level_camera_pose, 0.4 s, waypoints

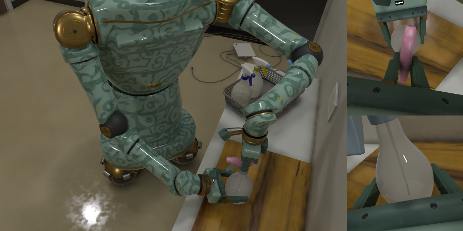R 232 904 597, 95 27 14, 14 0 -99, 87. L 229 776 595, -1 100 0, 22 1 98, 20. Camera 959, 1 69 72, 100 -1 0
R558726399595527514514500401087 L557694399499600500522501598020

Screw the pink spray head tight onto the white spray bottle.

R558726399595528514514500401079 L557694399499600500571501570010
